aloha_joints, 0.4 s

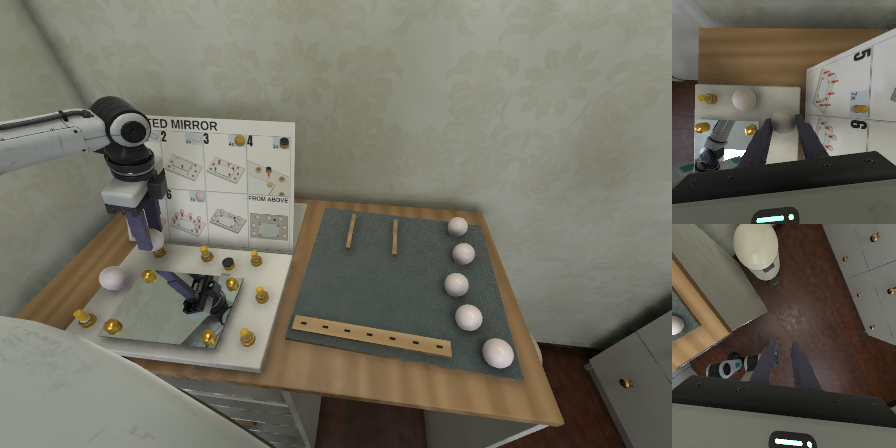R joints 74 84 -76 120 -93 89 57, 356 -384 923, 0 0 -100, -35 -94 0, 27. L joints 88 88 -95 97 77 -93 -50, 344 579 907, -13 23 -96, 87 49 0, 44. Torso joints 373. Base. Head 26 44. Camera 144 36 1346, 65 31 -70, 44 -90 0
[1.529, 1.531, -1.655, 1.697, 1.351, -1.620, -0.879, 0.34, 1.295, 1.457, -1.333, 2.101, -1.616, 1.557, 0.999, 0.21, 0.373, 0.000, 0.000, 0.000, 0.451, 0.769]

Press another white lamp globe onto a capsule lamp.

[1.467, 1.523, -1.688, 1.681, 1.340, -1.514, -0.864, 0.26, 1.295, 1.455, -1.333, 2.101, -1.616, 1.558, 1.000, 0.21, 0.373, 0.000, 0.000, 0.000, 0.449, 0.769]
